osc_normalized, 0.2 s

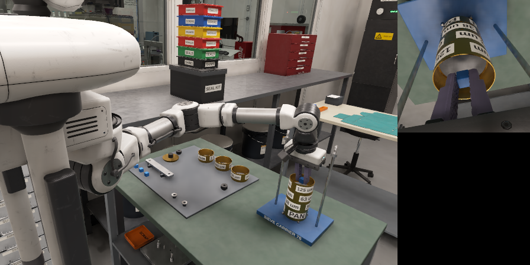R 788 -270 1003, 26 -2 -97, 8 100 0, 15. Base. Camera 8 -515 1440, 69 62 -37, 68 -73 4

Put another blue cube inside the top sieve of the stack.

[0.002, 0.001, -0.072, 0.000, 0.000, 0.000, 0.78, 0.000, 0.000, 0.000]
